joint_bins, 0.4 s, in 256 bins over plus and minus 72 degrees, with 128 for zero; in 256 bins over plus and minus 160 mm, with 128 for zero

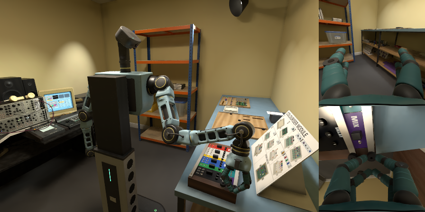R joints -32 19 107 88 12 -113 -4, -168 -631 929, -25 3 -97, -14 -99 0, 14, tips 18 -16 130, 19 15 131, -19 7 127, -19 -7 127. L joints -9 34 -80 38 48 96 89, 204 260 733, 83 -54 10, -55 -83 4, 112, tips 19 66 131, 19 -66 131, -19 -66 131, -19 66 131. Torso joints 767. Base. Camera -730 -602 1401, 86 42 -28, 44 -90 -2

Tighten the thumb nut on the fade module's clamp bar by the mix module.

101 132 116 110 174 125 230 0 128 128 128 128 128 128 128 128 128 128 128 128 128 128 128 127 128 128 128 255 128 128 128 128 128 128 128 128 128 128 128 128 128 128 128 128
